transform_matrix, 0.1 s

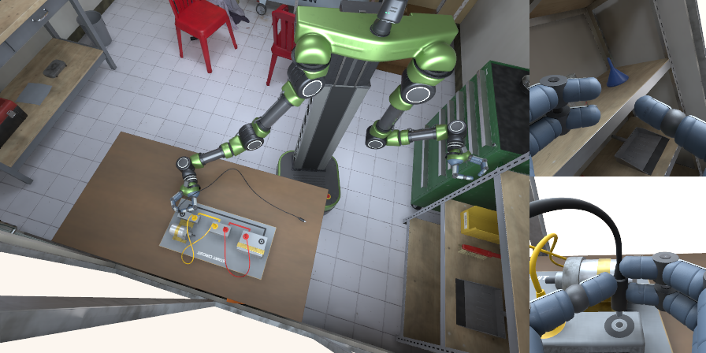R 533 -731 952, 97 -26 4, -26 -96 7, 3, tips 0 -9 127, 12 10 130, -12 12 131. L 376 529 1124, 92 37 12, 38 -81 -45, 24, tips 0 21 129, 12 -20 131, -12 -20 131. Base. Camera 871 -388 2095, -42 2 -91, -3 100 4
right matrix: -0.015 -0.260 0.965 0.533 0.081 -0.963 -0.258 -0.731 0.997 0.074 0.035 0.952; gripper: 0.003; thumb: 0.000 -0.009 0.127; index: 0.012 0.010 0.130; middle: -0.012 0.012 0.131
left matrix: 0.071 0.382 0.921 0.376 -0.456 -0.809 0.371 0.529 0.887 -0.446 0.117 1.124; gripper: 0.024; thumb: 0.000 0.021 0.129; index: 0.012 -0.020 0.131; middle: -0.012 -0.020 0.131
base: 0.000 0.000 0.000

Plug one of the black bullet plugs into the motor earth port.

right matrix: -0.006 -0.259 0.966 0.532 0.083 -0.963 -0.258 -0.730 0.997 0.078 0.027 0.952; gripper: 0.000; thumb: 0.000 0.002 0.120; index: 0.012 0.001 0.125; middle: -0.012 0.002 0.125
left matrix: 0.071 0.382 0.921 0.376 -0.454 -0.810 0.371 0.530 0.888 -0.445 0.116 1.123
